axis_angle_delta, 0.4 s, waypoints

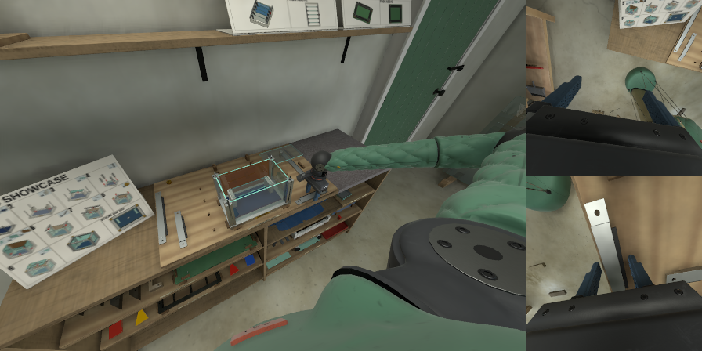R 523 -505 878, 0 0 -100, 100 0 0, 49. L 495 600 1435, 0 0 -100, 0 -100 0, 110. Base. Head -27 43. Camera 131 -37 1540, 65 -33 -69, -45 -89 0

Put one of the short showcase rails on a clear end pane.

right position: 0.0 0.1 0.0; gripper: 0.9
left position: 0.0 0.0 0.0; rotation: -0.70 0.72 0.05 0.1
base: 0.0 0.0 0.0
head: 0.1 0.0
